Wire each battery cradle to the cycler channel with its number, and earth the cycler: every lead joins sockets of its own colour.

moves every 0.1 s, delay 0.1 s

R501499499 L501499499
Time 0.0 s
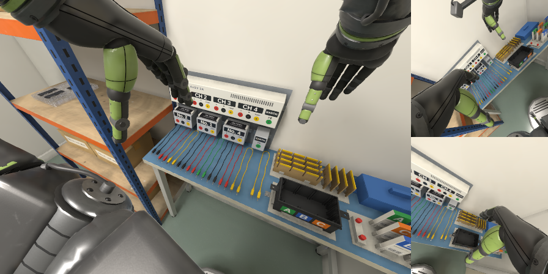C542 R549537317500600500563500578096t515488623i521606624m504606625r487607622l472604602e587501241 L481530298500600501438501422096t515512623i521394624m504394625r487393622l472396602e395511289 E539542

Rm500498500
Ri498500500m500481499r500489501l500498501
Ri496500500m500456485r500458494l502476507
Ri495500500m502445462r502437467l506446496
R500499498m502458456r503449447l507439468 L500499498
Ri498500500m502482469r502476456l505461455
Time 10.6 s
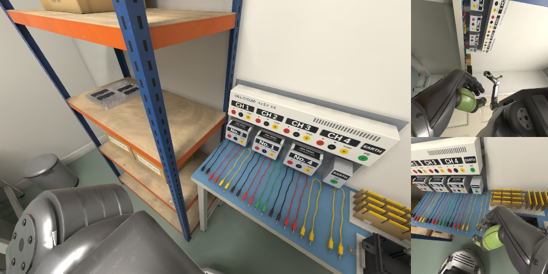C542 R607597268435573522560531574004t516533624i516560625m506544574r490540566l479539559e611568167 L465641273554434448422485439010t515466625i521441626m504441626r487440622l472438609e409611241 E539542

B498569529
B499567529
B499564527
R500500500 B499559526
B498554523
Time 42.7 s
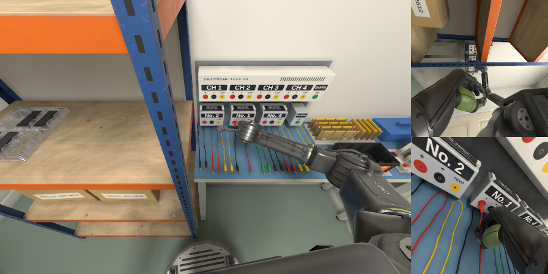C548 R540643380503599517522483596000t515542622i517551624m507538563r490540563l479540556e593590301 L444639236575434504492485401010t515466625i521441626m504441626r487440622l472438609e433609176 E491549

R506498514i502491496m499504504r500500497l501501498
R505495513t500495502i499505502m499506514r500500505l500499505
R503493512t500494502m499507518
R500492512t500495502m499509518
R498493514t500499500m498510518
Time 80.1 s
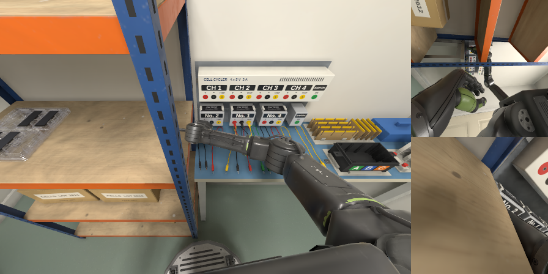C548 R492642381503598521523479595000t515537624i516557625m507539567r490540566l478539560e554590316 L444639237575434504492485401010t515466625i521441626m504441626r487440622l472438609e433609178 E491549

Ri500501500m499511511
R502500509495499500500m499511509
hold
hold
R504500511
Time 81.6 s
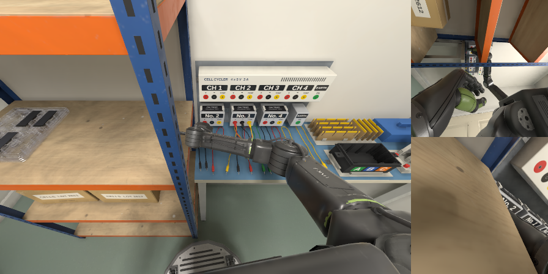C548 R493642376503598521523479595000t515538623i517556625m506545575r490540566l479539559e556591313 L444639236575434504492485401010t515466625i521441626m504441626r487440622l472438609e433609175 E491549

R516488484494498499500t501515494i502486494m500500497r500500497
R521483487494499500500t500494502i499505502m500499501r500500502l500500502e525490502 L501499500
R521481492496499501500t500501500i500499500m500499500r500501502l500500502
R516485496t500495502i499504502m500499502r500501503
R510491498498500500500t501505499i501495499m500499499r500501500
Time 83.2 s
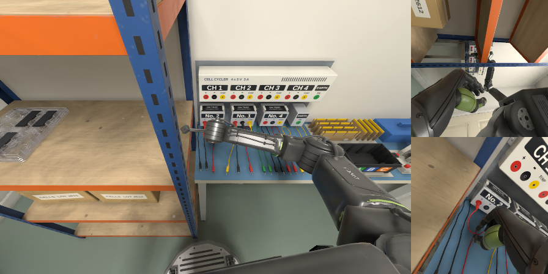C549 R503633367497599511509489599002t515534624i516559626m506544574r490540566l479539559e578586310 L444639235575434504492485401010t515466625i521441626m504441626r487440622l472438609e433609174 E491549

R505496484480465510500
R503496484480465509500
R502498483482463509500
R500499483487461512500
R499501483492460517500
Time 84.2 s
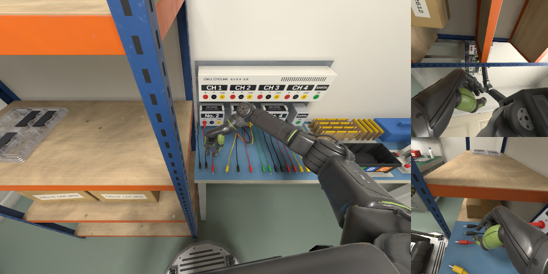C549 R504634348483584448404497527003t515534624i516560626m506544574r490540566l479539559e578587309 L444639235575434504492485401010t515466625i521441626m504441626r487440622l472438609e433609174 E491549

R494508497495481505500
R493511497495485503500
R491513498497491501500
R493510498499496500500
R498505499
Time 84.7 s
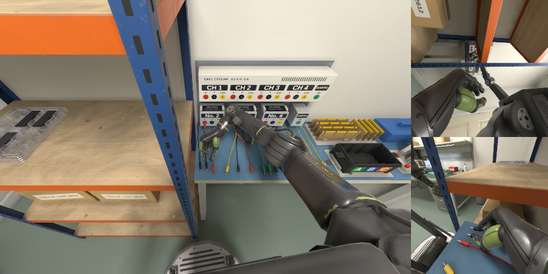C549 R500640345493576435401485493003t515534624i516560626m506544574r490540566l479539559e552586315 L444639235575434504492485401010t515466625i521441626m504441626r487440622l472438609e433608174 E491549

hold
hold
hold
hold
R500502498501501494500
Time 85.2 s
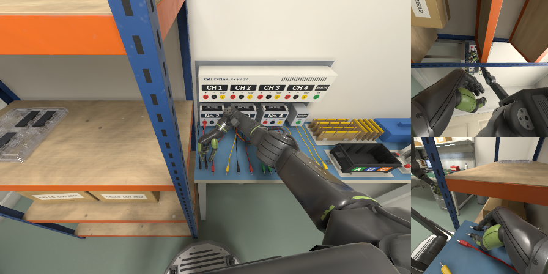C549 R499641345494576435401485492003t515534624i516560626m506544574r490540566l479539559e548585315 L444639235575434504492485401010t515466625i521441626m504441626r487440622l472438609e433608174 E491549

R500505496501502488500
R500509497501501486500
R500511499501500487500
R499509500501500492500
R500508500
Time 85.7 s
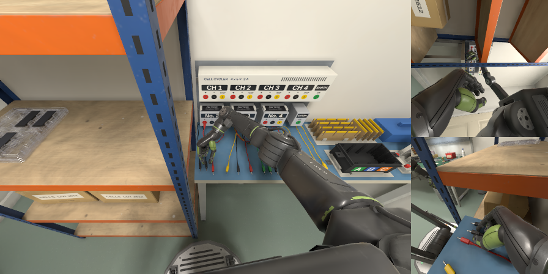C549 R499645344507576436400504494003t515534624i516560626m506544574r490540566l479539559e549586315 L444639235575434504492485401010t515466625i521441626m504441626r487440622l472438609e433609174 E491549

hold
R502503499500500500500i500501500
hold
Ri499502500
R502502499
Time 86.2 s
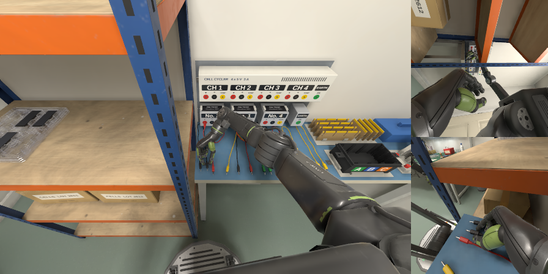C549 R499647344508577436400506494003t515533624i516559625m506544574r490540566l479539559e547585315 L444639235575434504492485401010t515466625i521441626m504441626r487440622l472438609e433609174 E491549

R502501499
R502500500i499502500
hold
Rt500505500i500497500
hold
Rt500505500i500496500
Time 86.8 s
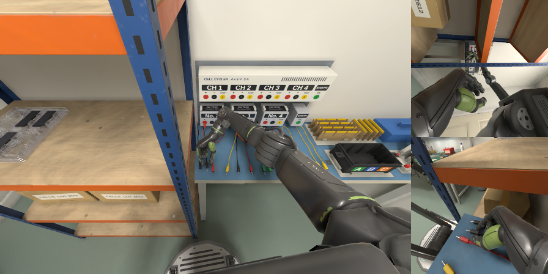C549 R499646344509576436400506494004t515534624i516560625m506544574r490540566l479539559e547586315 L444639235575434504492485401010t515466625i521441626m504441626r487440622l472438609e433609174 E491549

Rt500503499
Rt501511496i502489496m500500498r500500498l500500499
Rt502518493i503482493m500500497r500500497l500500497
Rt502519492i504481491m500500497
Rt502520492i504481492m500500497r500500497
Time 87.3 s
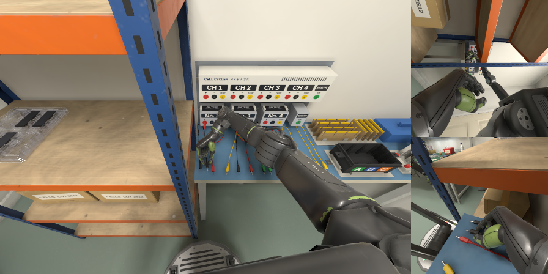C549 R499646344509576436400506494000t515537624i516558625m506544573r490540565l479539558e547585315 L444639235575434504492485401010t515466625i521441626m504441626r487440622l472438609e433609174 E491549

Rt501516494i502484494m500500497r500500497l501501498
Rt501510497i499489496m500500497l501501498
Rt501507498i498491497m500500497r500500497l501501498
Rt502509498i501490497m500500497l500500498
Rt503513496i502487496m500500497r500500497l500500498
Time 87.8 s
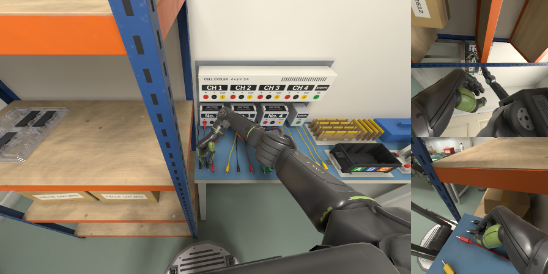C549 R499647344509576436400506494000t515537624i516558625m506544568r491540561l479540554e547586315 L444639235575434504492485401010t515466625i521441626m504441626r487440622l472438609e433609174 E491549

R503494501500501500500t503515495i503485495m500500497l500500498
R506485501500502500500t503517494i503484494m500500497r499501498
R507482502500511501500t502512496i502488496l500501499
R508485502500523501500t502509497i500491497m500501498l500501499e560506491
R509487502500531502500t502511496i501489496r500501499
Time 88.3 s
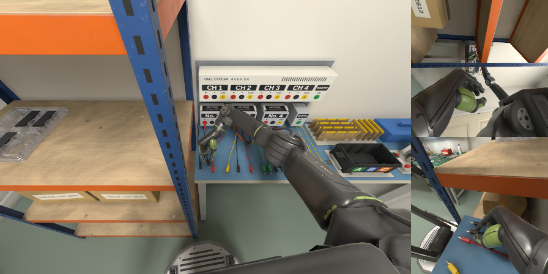C549 R501643344507577436400506497000t515537624i517558626m507544564r490541557l479541552e557586315 L444639235575434504492485401010t515466625i521441626m504441626r487440622l472438609e433608174 E491549

R510486503501537504500t502513495i501487495
R510486504503541505500t502516494i502485494r500502499
R509486504504543506500t503517494i503483493
R507488504503541505500t503519493i504481492e552493468
R505490505500536502500i503481492
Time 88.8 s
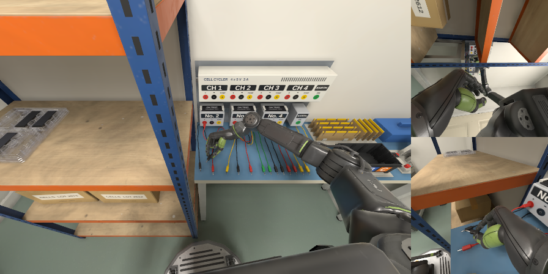C549 R504635348459577451423499563000t515537624i516558625m507545562r490543556l478542551e592590300 L444639235575434504492485401010t515466625i521441626m504441626r487440622l472438609e433609174 E491549

R502492505497530499500t502516495i500484494e521487490
R501493505494528498500e510499491
R501494506492529497500t503514495i502487495e501514488
R502495508491531497500t504515494i503484494e493525487
R503495511489534498500t504518493i504481492e488525491
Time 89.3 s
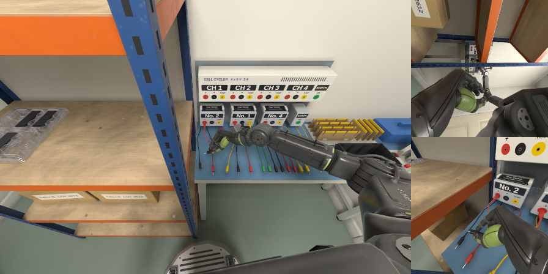C549 R505631351440576476470506595000t515538624i516558626m507545562r490543556l478542551e602588292 L444639235575434504492485401010t515466625i521441626m504441626r487440622l472438609e433609174 E491549

R503496513485538500500t503519493
R503497514483540502500i502480492
R502498515482540504500i500480491
R502499515482539507500
R502500514482539510500e475513507
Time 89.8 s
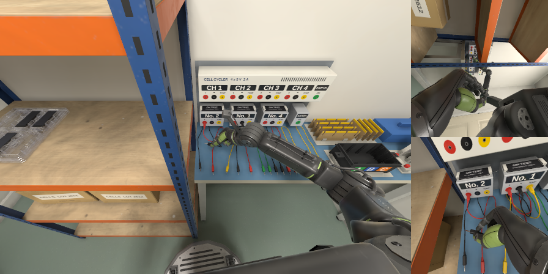C549 R507629358430572500534533588000t515538624i516558625m507545562r490543556l478542551e593599291 L444639235575434504492485401010t515466625i521441626m504441626r487440622l472438609e433609175 E491549

R502501514483539513500t503519492i503481492e476513505
R501501515486538515500e476514502
R501502514488538517500e476515498
R500503514491538518500e475516495
R499504517494537517500e472517494
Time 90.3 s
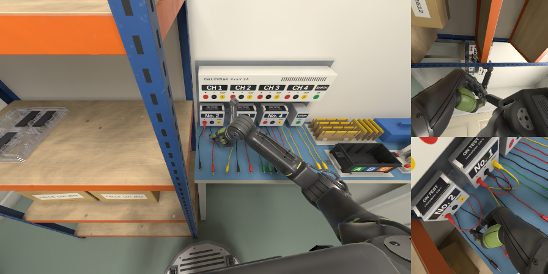C549 R508629367425558533566566536000t516538624i516558625m507545562r490543556l478542551e581606293 L444639235575434504492485401010t515466625i521441626m504441626r487440622l472438609e433608174 E491549

R499504521497533515500e462520492
R499503524499524511500t502513495i502487495e459517492
R500504523500512505500t502511496i502489496e470507499
R501503518t502509497i502491497
R501501509t502508498
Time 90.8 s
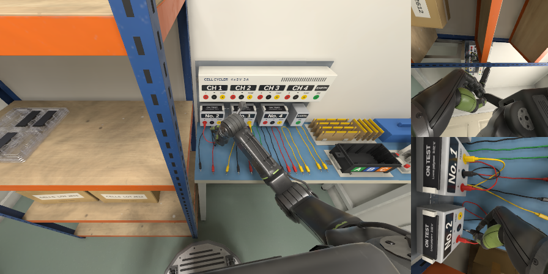C549 R508631379438544565558582499000t516537624i516558625m507545562r490543556l478542551e563614290 L444639235575434504492485401010t515466625i521441626m504441626r487440622l472438609e433609175 E491549

Ri501491497
hold
hold
hold
R500498501
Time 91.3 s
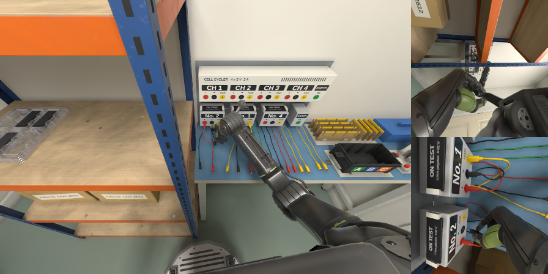C549 R508632381438544565558582500000t517537624i516558625m507545562r490543556l478542551e562614291 L444639235575434504492485401010t515466625i521441626m504441626r487440622l472438609e433609175 E491549

R499498502t500509497
R499498503
R500499503
R500499504
R500500505
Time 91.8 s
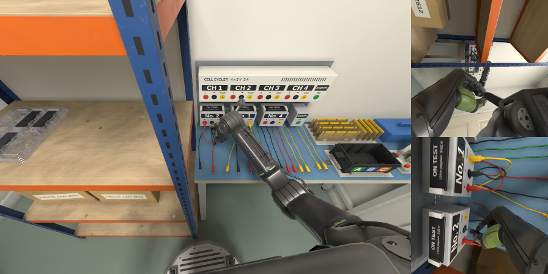C549 R508631383438544565558582500000t516537624i516558625m507545562r490543556l478542551e562613292 L444639235575434504492485401010t515466625i521441626m504441626r487440622l472438609e433609174 E491549

R501499506
R501499505
R501499503
Rt501511496i502489496
Rt501513496i502487496
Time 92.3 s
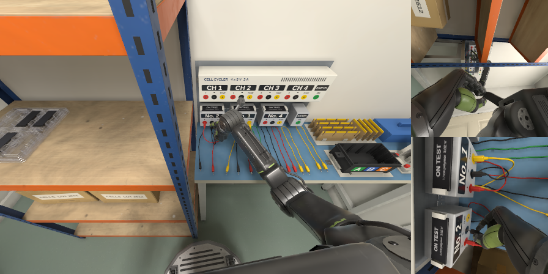C549 R508631385438544565558582500000t516537624i516558625m507545562r490543556l478542551e561612293 L444639235575434504492485401010t515466625i521441626m504441626r487440622l472438609e433609175 E491549

R500500502t501515495i502485494
Rt502519493i504480492
R500499503499501500500t503526489i505473487
R500499505498502500500t504526488i505473487
R499497508496503500500t504526488i503472486
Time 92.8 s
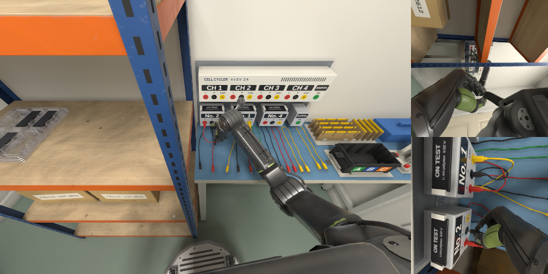C548 R508631385439545565558581498000t515539624i518558626m507545562r490543556l478542551e561612294 L444639236575434504492485401010t515466625i521441626m504441626r487440622l472438609e433609175 E491549

R498497509493505500500
R497497511492506500500
R496499511491507500500
R496498511492507500500
R497498512494506501500t509525489i505473487
